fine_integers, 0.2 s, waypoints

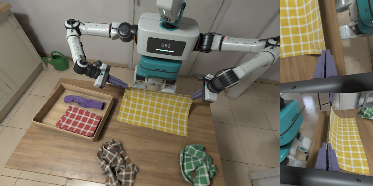R 308 -198 148, -10 85 -51, 97 -2 -23, 3. L 321 206 149, -27 -17 -95, -96 3 27, 2. Base. Camera 829 -77 800, -59 -3 -80, -14 99 6
30828,-19764,14806,-16632,-14282,-6948,265,32149,20575,14943,19838,-20043,-1063,193,0,0,0

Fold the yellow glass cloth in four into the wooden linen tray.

29344,-19832,13349,-16994,-14551,-6444,82,30804,20734,13520,19674,-19904,-1526,0,-17,0,0
